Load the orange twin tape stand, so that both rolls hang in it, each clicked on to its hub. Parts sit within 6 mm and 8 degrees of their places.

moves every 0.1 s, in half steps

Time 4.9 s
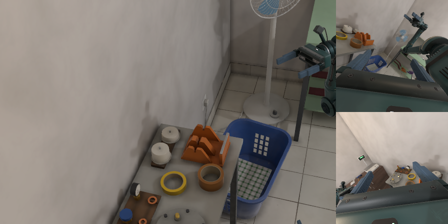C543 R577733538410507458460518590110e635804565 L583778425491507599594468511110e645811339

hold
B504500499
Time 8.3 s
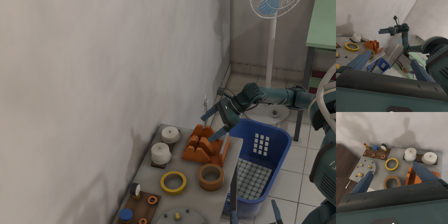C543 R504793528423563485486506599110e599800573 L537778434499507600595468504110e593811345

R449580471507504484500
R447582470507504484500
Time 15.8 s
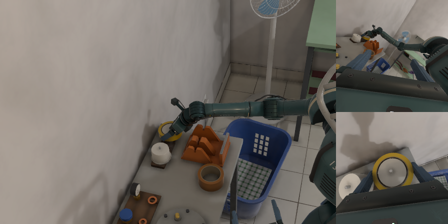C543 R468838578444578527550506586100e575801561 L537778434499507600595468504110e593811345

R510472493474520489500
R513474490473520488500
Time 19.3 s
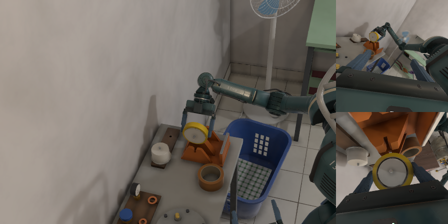C543 R497816547476568431594500467100e580799566 L537778434499507600595468504110e593811345

R502510495
R501524498
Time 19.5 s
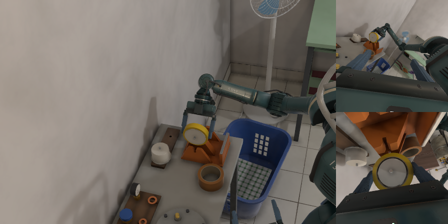C543 R497818547476567430594500467100e581800565 L537778434499507600595468504110e593811345

R500532500498500499500
R502538501
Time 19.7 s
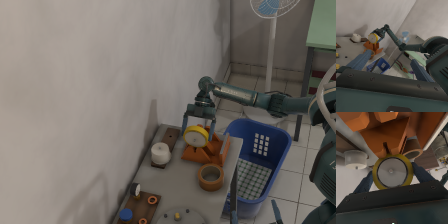C543 R497822547476566429594499467100e581801565 L537778434499507600595468504110e593811345

R502546501
R500550500
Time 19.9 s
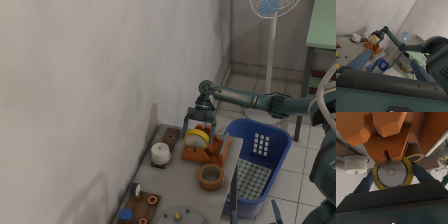C543 R497827547476566429594499467100e582802564 L537778434499507600595468504110e593811345

R500542500
R500532500
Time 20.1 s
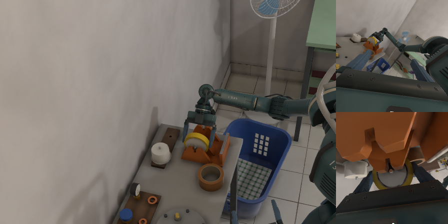C543 R497831547476566429594499467100e582803563 L537778434499507600595468504110e593811345

R500526500
R500522500
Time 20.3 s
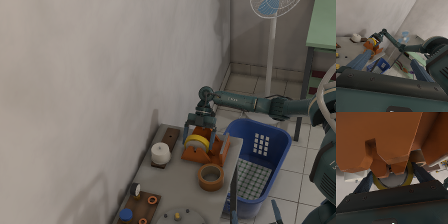C543 R497834547476566429594499467100e582804563 L537778434499507600595468504110e593811345

R500512500
hold
